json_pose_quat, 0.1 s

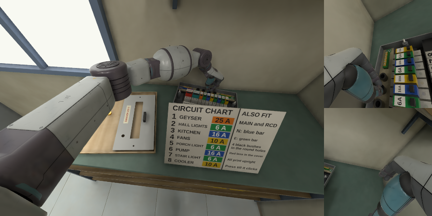R 471 -548 408, 0 0 -100, 87 -49 0, 119, tips 21 -14 152, 30 130 154, 6 130 155. L 803 -277 67, 0 0 -100, -27 96 0, 0, tips 20 -49 152, 25 -67 154, 8 -54 86. Base. Head 3 52. Camera 198 3 622, 62 3 -79, 5 -100 0
{"right": {"position": [0.471, -0.548, 0.408], "rotation": [0.001, -0.864, -0.503, 0.000], "gripper": 0.119, "thumb": [0.021, -0.014, 0.152], "index": [0.030, 0.130, 0.154], "middle": [0.006, 0.130, 0.155]}, "left": {"position": [0.803, -0.277, 0.067], "rotation": [0.002, 0.138, -0.990, -0.001], "gripper": 0.000, "thumb": [0.020, -0.049, 0.152], "index": [0.025, -0.067, 0.154], "middle": [0.008, -0.054, 0.086]}, "base": [0.000, 0.000, 0.000], "head": [0.051, 0.903]}

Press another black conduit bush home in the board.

{"right": {"position": [0.470, -0.547, 0.409], "rotation": [-0.001, -0.864, -0.503, 0.000]}, "left": {"position": [0.803, -0.275, 0.077], "rotation": [0.001, 0.137, -0.991, -0.002], "thumb": [0.023, -0.059, 0.149], "index": [0.026, -0.059, 0.150], "middle": [0.008, -0.054, 0.083]}}
